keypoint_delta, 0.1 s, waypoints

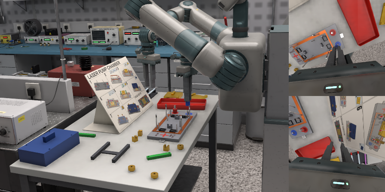R 2 509 1846, 0 100 0, -71 0 71, 32. L 179 535 1661, -1 100 -1, 59 1 81, 8. Base. Camera 633, -2 29 96, 100 5 0

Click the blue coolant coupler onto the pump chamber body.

R499501498500500502501500503 L504525501499499496508500509 B500500500
